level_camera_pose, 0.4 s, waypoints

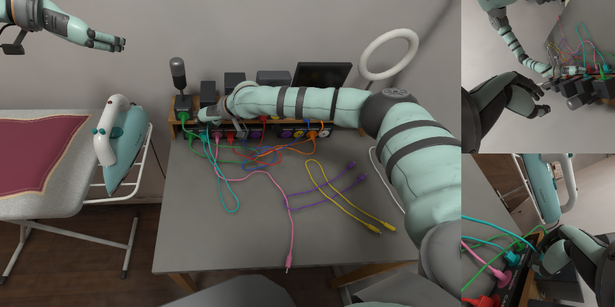R -58 498 500, -9 92 39, -99 -12 5, 0, tips 16 31 90, 16 44 92, 6 37 54. L -237 227 464, 45 53 72, -85 0 53, 20, tips 13 -23 105, 18 -55 105, 4 -56 105. Base. Head -19 46. Camera 607, 3 79 62, 100 -3 0
R486625375491592539401488505000t500500500i500500500m500500500 L441557366545553572415500553020t500500500i500500500m500500500 B500500500 E500500

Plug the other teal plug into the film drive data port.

R486625374491592539401488505000t499506498i501494497m500501498 L441557366544554572415500552020
